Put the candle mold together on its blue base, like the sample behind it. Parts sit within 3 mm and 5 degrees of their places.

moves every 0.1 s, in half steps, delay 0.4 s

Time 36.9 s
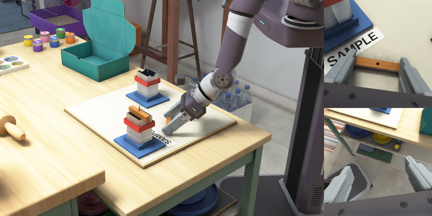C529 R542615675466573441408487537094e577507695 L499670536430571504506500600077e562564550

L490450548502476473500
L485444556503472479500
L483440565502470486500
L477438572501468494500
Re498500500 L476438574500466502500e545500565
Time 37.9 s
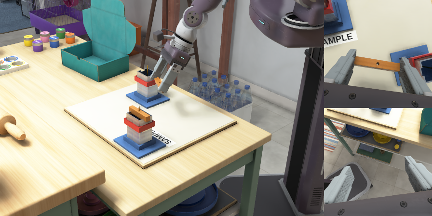C529 R542615675466573441408487537094e577507695 L491643561452586482463499593077e568545579

L476484560489476520500e474518550
Re498500500 L482506543490482515500e471522540
Re498500500 L489522526495490509500e475524528
L497520508499496504500e486516514
hold
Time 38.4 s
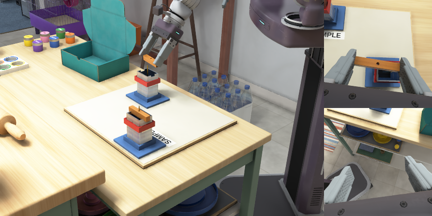C529 R542615675466573441408487537094e576507696 L484633579447575461441500581077e566547591

hold
hold
L502498500
hold
L502502500
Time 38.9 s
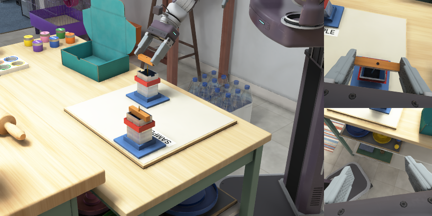C529 R542615675466573441408487537094e576506696 L481636584445570455435499576077e562550595

L504506499
L506508499
L504508499e494504503
L502510498e491502505
L502510498e490504503
